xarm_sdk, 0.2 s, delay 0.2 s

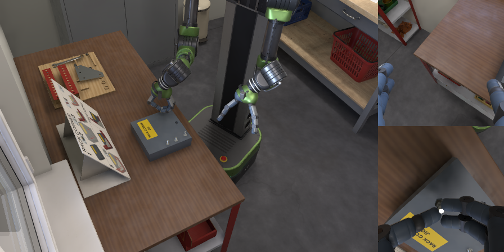R 563 -9 94, 6 3 -100, -51 86 0, 0, tips 0 -9 129, 12 9 131, -12 6 130. L 511 338 214, 62 16 -77, 12 -99 -11, 126, tips 0 75 145, 12 -74 147, -12 -74 147. Base. Camera 1387 736 1229, -54 -39 -74, -62 78 4
right.set_servo_cartesian([562.6, -8.9, 94.0, -179.8, 3.7, -149.6])
right.set_gripper_position(0)
right.move_thumb(0.0, -8.7, 129.1)
right.move_index(11.5, 8.8, 131.2)
right.move_middle(-11.5, 6.3, 129.9)
left.set_servo_cartesian([511.4, 338.2, 213.6, -172.1, -39.3, 2.1])
left.set_gripper_position(850)
left.move_thumb(0.0, 75.2, 145.4)
left.move_index(11.5, -74.1, 146.5)
left.move_middle(-11.5, -74.1, 146.5)
base.move(0.0, 0.0, 0.0)

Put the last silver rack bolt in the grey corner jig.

right.set_servo_cartesian([553.4, 44.7, 91.1, -182.4, -2.7, -129.4])
right.move_thumb(0.0, -7.6, 129.1)
right.move_index(11.5, 3.8, 128.2)
right.move_middle(-11.5, 6.9, 129.8)
base.move(0.1, 0.0, 0.0)
